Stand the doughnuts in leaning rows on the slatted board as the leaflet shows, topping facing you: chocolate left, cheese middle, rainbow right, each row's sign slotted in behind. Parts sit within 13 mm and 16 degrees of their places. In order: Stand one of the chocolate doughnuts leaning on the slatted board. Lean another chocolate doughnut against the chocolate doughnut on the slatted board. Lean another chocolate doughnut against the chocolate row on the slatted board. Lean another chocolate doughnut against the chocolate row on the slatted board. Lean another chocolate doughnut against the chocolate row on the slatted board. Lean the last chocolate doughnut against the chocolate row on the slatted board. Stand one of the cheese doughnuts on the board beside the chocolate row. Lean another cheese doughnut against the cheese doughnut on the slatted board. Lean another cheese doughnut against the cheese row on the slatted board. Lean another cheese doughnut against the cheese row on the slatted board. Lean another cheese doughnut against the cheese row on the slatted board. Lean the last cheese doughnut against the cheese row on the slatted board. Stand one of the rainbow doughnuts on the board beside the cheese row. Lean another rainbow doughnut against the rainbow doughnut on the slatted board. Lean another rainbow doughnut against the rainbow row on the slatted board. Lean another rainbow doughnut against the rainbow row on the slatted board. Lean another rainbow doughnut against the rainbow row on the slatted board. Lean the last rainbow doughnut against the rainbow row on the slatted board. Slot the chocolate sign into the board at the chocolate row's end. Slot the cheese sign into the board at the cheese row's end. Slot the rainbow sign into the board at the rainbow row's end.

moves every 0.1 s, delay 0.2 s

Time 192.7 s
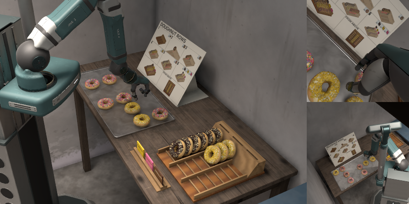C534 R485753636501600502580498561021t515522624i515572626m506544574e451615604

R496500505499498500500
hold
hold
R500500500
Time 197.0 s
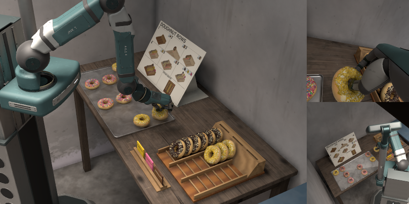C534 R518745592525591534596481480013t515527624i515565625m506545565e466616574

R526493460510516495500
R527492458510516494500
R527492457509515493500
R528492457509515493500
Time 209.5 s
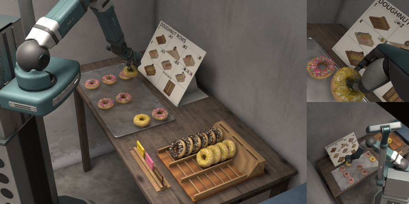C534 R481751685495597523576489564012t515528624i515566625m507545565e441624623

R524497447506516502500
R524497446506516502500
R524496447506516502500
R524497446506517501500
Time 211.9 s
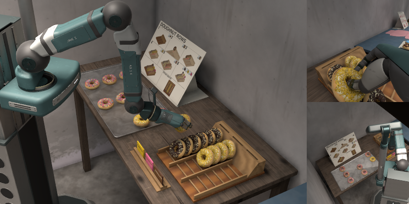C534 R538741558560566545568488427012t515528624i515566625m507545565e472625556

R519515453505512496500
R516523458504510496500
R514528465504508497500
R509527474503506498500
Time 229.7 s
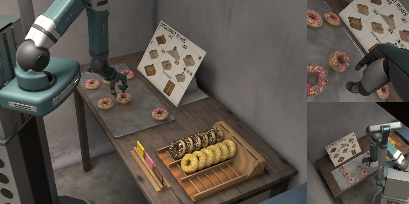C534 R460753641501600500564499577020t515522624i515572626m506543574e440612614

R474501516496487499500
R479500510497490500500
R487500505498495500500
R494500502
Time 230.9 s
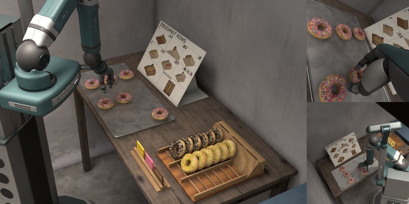C534 R448756650504600492544505590020t515522624i515572626m506543574e433615621

R499530500
R499522499
R500511499
hold
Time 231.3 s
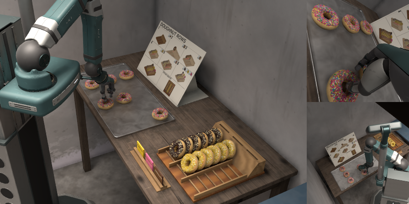C534 R448769650504600492544505590020t515522624i515572626m506543574e437627627

hold
hold
Rt500504501i500494500
hold
Rt500504500i500494500
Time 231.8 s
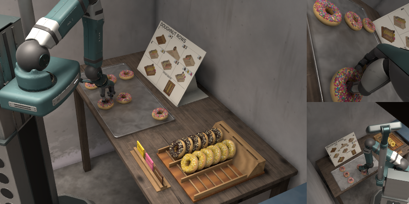C534 R448771650504600492544505590019t515523624i515571626m506543574e437628627

Rt500506500i500498500
Rt500505499i500495499
Rt501508498i501492498m500500497
R500494500i501491498
R501482500t500508498i501490498m500500497
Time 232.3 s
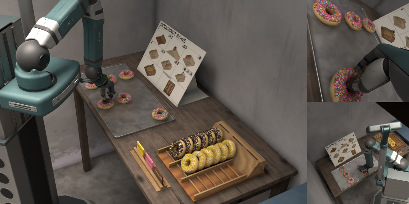C534 R448771650504600492544505590014t515526625i515567626m506543573e437628627

R506471495501503500500m500500497
R514464488502508500500m500500497
R522468481503512501500
R528477476504516501500i501492498m500500497
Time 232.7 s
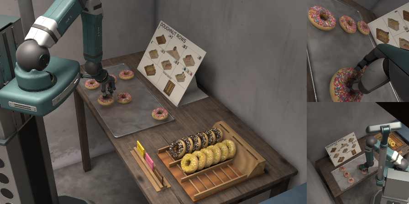C534 R452758647503600495550503586013t515526625i515566626m506543568e436618621

R531487473505518501500
R533491472505518501500
R534494471505518501500m500501498
R534495471505518501500
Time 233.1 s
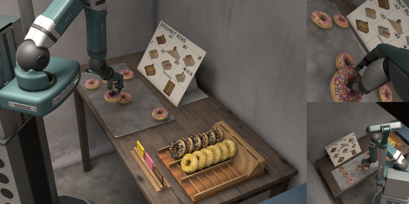C534 R462753638500600500568499573013t515526625i515565626m506543566e443612611

R534495470505518501500
R534495470506518500500
R534495469506518500500
R534495468506518500500
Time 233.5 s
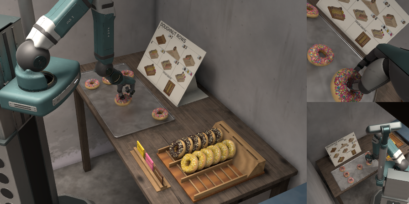C534 R476751627500600508585495553014t515526625i515565626m506544565e451612602

R536495468506518499500
R536495468506518499500
R536495468506518499500
R536494467506518499500
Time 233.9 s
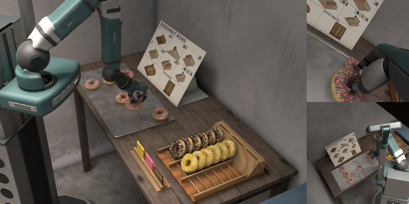C534 R492749614504598518596491526013t515526624i515565626m506544565e457612592

R537494466506517498500
R538494465507517498500
R539495464507518498500
R541494463507518497500
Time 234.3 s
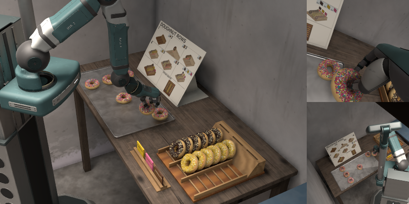C534 R507746601512596526599488500013t515526624i515565626m506544565e461612582

R541494462507517497500
R541494462507516497500
R541494462508516497500
R541494462508516496500
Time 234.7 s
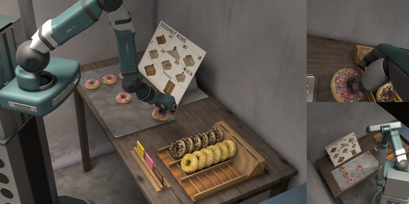C534 R523744588521593531596486478013t515527624i515565626m506544565e465614572

R541494462508515496500
R541494462507514496500
R541494462507513495500
R540494462507513495500
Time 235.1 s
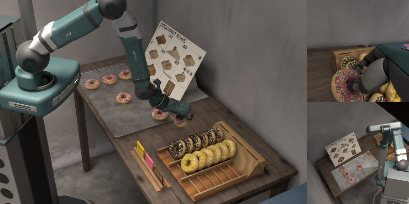C534 R542741572534587537587485454013t515527624i515565626m506544565e468618563

R540494462508513495500
R541494462508512495500
R541494462507511495500
R540494463507511495500
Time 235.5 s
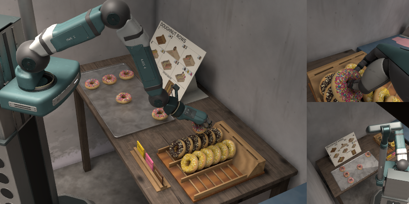C534 R560739557546580539577486437013t515527624i515565626m506544565e471623556

R540496463508511494500
R540500463508510494500
R538509465507509495500
R534518468506508495500
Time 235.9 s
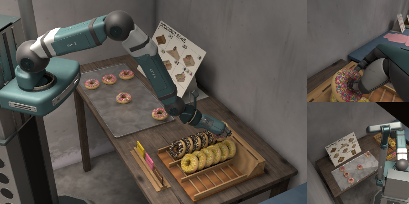C534 R577737543558571540566489425013t515527624i515565626m506544565e475632550

R529527473505507495500
R523533478504505496500
R517534483503504497500t502508498
R511528488502503498500
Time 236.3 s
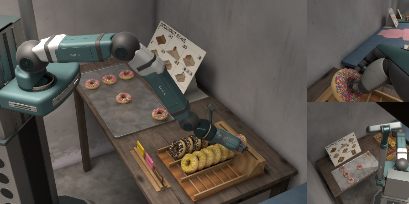C534 R588747533564566540559491420013t515527624i515565626m506544565e479651545

R506519493501502498500
R502509497
Rt501506499i501494498
Rt500504500i500495499m500500501
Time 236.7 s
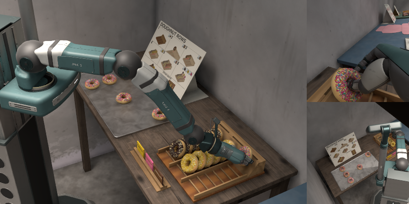C534 R592755530567563539556491418012t516527624i515565626m506544565e480663544

Rm500500502
R499503499t500505499m500500503
R499508498
R498513498
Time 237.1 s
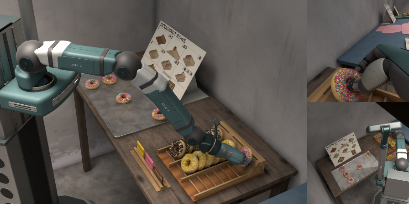C534 R592756530567563539556491418013t515527625i515565626m506544567e480663544

R498515499
R499514499
R499514499
R499510499
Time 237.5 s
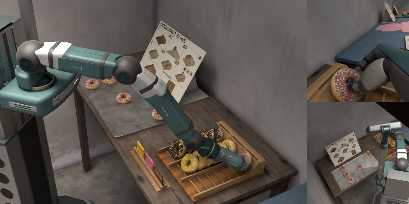C534 R591761529567563539556491418013t515527625i515565626m506544567e480668544

hold
hold
hold
hold
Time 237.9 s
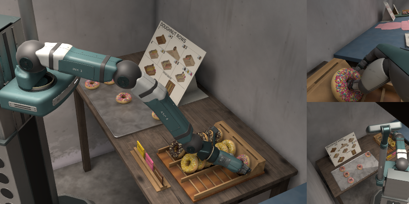C534 R591764529567563539556491418013t515527625i515565626m506544567e480671544

hold
R501500500
hold
hold
hold
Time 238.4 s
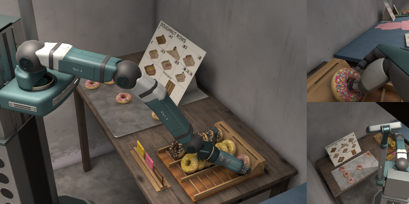C534 R591764529567563539556491418013t515527624i515565626m506544567e480671544

Rt500502499i500497499
Rt500499500i500499500
Rt500498500i500502500
Rt500496500i500504500
R500500500t500494500i500507500m500500502
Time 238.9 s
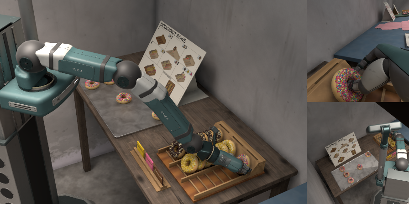C534 R591764529567563539556491418014t515526624i515566626m506544567e480671544

Rt500496500m500499503
Rt500499500i500503500m500499504
Rm500499504
R496497498i500499500m500500502
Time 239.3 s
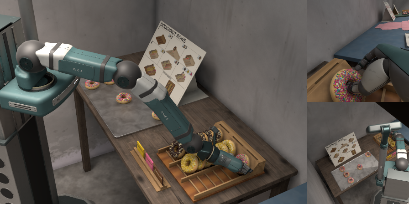C534 R591764529567563539556491418022t514521624i515573626m506543570e480671544

R488491494500501500500t501501500m500500502
R481480495
R477469502499500501500m500500502
R475464513498497502500
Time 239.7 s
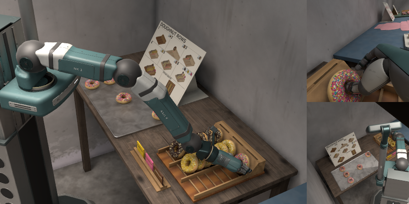C534 R588761528567563538555491417021t515521624i515572626m507543573e480663542

R472466525496495503500
R469475534495493504500
R466485539494491505500
R463494542494490505500
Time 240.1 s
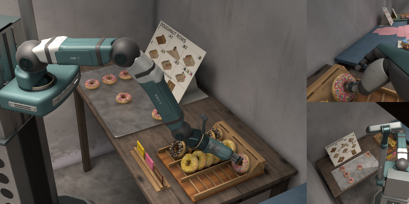C534 R577748534564567538559489420021t515522624i515572626m507543574e477642545

R462499544494489505500
R463501545494489505500
R463502545493488504500
R463502544493488504500
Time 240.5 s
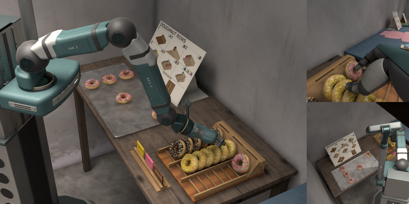C534 R559746552553575540571486431021t515522624i515572626m507543574e475631552

R462502544494488504500
R463502545494487504500
R462502545494487503500
R462502544493486503500
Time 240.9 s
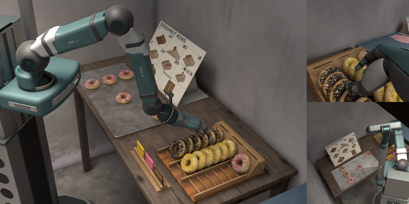C534 R543747569542581540582484446021t515522624i515572626m507543574e473625561

R462502544493486503500
R463502544493485503500
R463502544494485503500
R462502544494484502500
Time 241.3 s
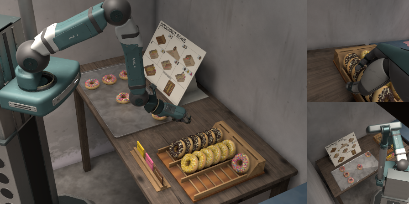C534 R529747584533586539591483462021t515522624i515572626m507543574e470621571

R461502545494483502500
R462502545493483502500
R462502544493482502500
R462502543494482501500
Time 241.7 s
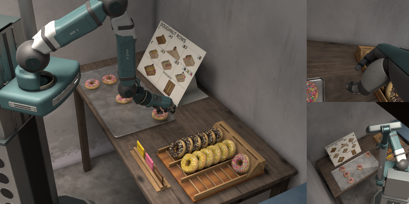C534 R513748601521591537597483486021t515522624i515572626m507543574e466619582

R462502543494482501500
R463502543494482501500
R463501542494481500500
R463501541494481500500
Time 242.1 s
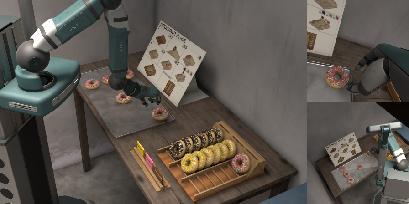C534 R496749619510595531598484516021t515522624i515572626m507543574e460617594

R464501541494482500500
R464502541495482500500
R464502540495482499500
R464502539495481499500
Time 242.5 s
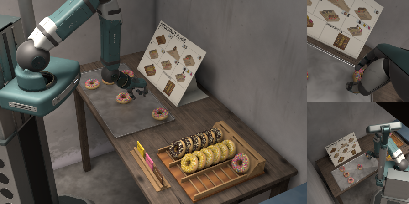C534 R481750635504597524590486542021t515522624i515572626m507543574e452616605

R464501539494481499500
R464501539495481499500
R463501540495482498500
R463502540495482498500
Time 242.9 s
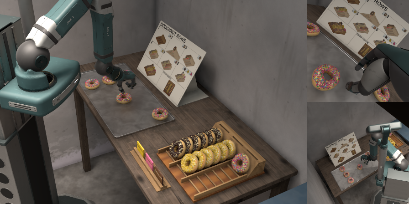C534 R467751650500599516575489565021t515522624i515572626m507543574e442615614

R462501540495482498500
R462501539495482498500
R461501540496482497500
R460502541496482497500
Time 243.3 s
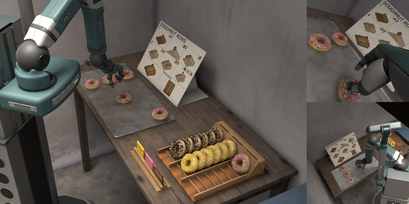C534 R452752666500600509555492583021t515522624i515572626m507543574e432615622

R460502541495482497500
R460502540495482497500
R460501540496483497500
R464501536497485497500
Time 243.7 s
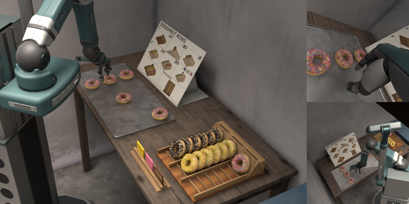C534 R437753682504600502531497595021t515522624i515572626m507543574e421617628

R470501528498488498500
R480501518499492499500
R490500509
R497499502500499500500
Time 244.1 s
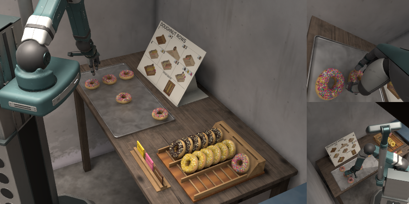C534 R425753694507600499514500599021t515522624i515572626m507543574e413619632

hold
hold
R499511500
R499523500
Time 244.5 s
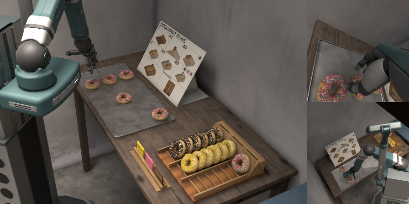C534 R424753694507600499513500599021t515522624i515572626m507543574e413619632

R499533500
R499534500
R499529499
R500521499
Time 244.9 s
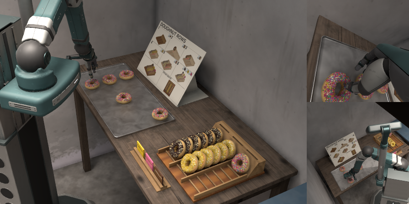C534 R424765694507600499513500599021t515522624i515572626m507543574e414629637

R500512500
hold
hold
hold
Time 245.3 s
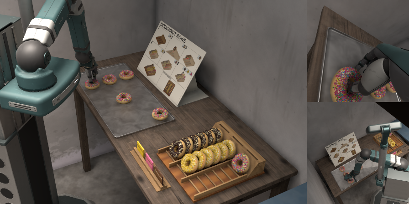C534 R424771694507600499513500599021t515522624i515572626m507543574e414634639

hold
hold
R499500499
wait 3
Rt500505500i500493500
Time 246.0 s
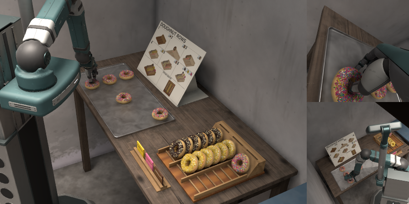C534 R424771694507600499513500599021t515522624i515572626m507543574e414634639

hold
Rt500505500i500492499
Rt499500500i500497499
Rt500504499i501493498m500500499
Rt500507498i501492498m500500497
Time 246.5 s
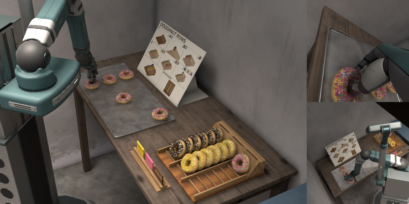C534 R424771694507600499513500599015t515525625i515566626m507543574e414634639

R501493499
R502480499500501500500m500500497
R507468494501503501500m500500497
R515463484502506502500m500500497
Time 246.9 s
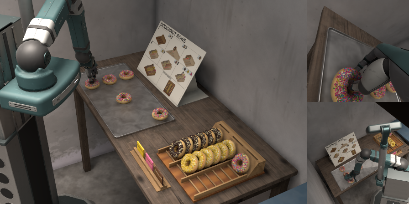C534 R424767694507600499513500599014t515525624i515565625m507543571e414631638

R525467474503511502500m500500497
R533477465504514503500
R538487460504517503500m500500497
R541492458504518503500
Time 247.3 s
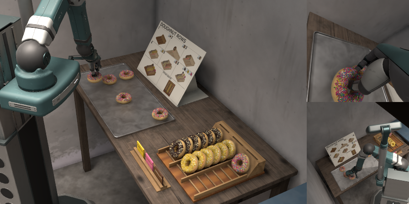C534 R435754682504600504530495595013t515526624i515565625m507543568e419619630

R541494458505518503500
R541495458505519503500t501506499m500501498
R540496458505519502500
R540495458505519502500
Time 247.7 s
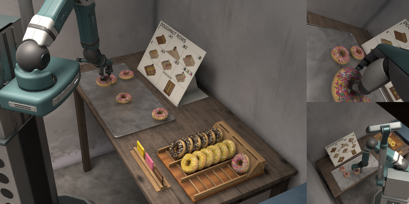C534 R449752668501600509551491585013t515526624i515564625m507544565e429615623

R539495458505519502500
R539496459505519501500
R538496460505518501500
R538496460505519501500
